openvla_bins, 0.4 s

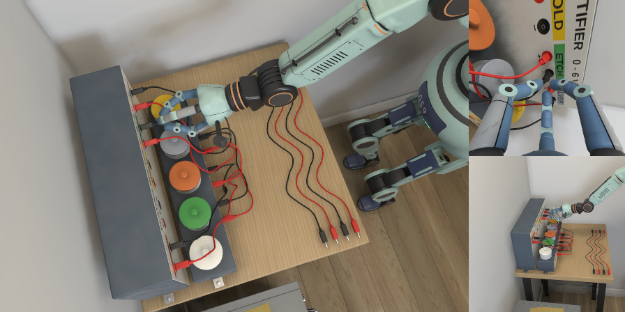R -147 -79 907, -93 27 26, -37 -74 -56, 14, tips 0 -16 146, 12 7 146, -12 7 146. Camera 1026, -2 -33 -94

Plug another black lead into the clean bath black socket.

203 141 113 124 135 65 38 128 128 128 128 128 128 128 128 128
